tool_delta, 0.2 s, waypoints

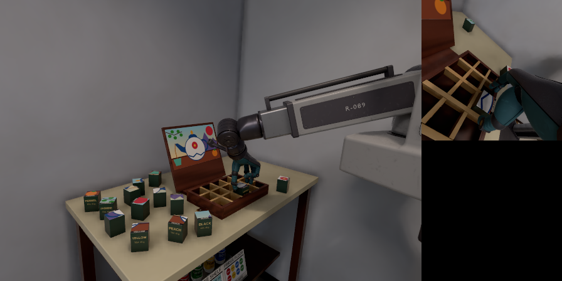R 126 327 775, 0 100 1, 70 -1 71, 65, tips 15 7 122, 23 87 123, 6 87 122, -8 31 78, -18 32 70. Base. Camera 390, 1 22 98, 100 -4 0

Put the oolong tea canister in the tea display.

R510512483t500500500i500500500m500500500r500500500l500500501 B500500500
